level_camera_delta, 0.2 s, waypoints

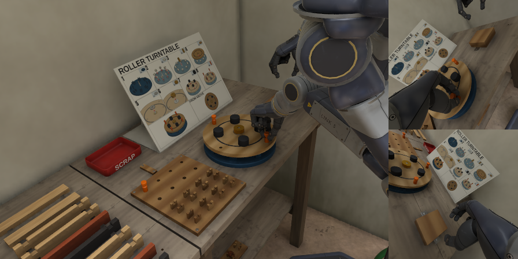R 288 480 1098, 0 100 0, -99 0 17, 42, tips 15 18 124, 24 75 125, 6 75 125, -10 40 66, -22 39 60. L 168 535 795, -8 100 4, 42 7 -90, 4, tips 15 -36 125, 24 -53 125, 7 -57 125, -10 -43 57, -22 -41 52. Base. Camera 1413, -5 53 85, 100 9 0

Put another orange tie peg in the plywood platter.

R500500500500500500501t499500500i500499500m500500500r500500500l500500500 L500500500500500500496t501492498i499502499m500504498r500500500l500500500 B500500500
